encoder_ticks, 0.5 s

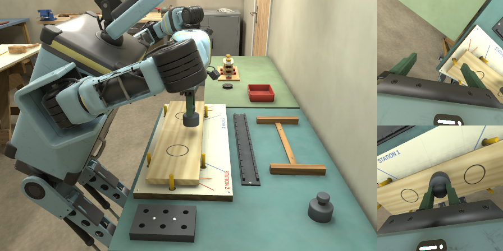R joints 143 17 -96 115 -70 82 -78, 372 -15 977, 0 -1 -100, -12 -99 1, 29. L joints 134 82 -78 126 108 -110 68, 356 385 1022, -1 0 -100, 35 -94 0, 110. Torso joints 364. Base. Camera 447 -973 1406, -8 89 -45, 100 7 -2
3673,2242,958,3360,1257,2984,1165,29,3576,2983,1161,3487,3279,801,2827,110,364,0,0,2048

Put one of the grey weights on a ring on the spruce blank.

3666,2012,989,3197,1263,2978,1166,0,3630,2984,1104,3488,3282,809,2825,110,364,0,0,2048
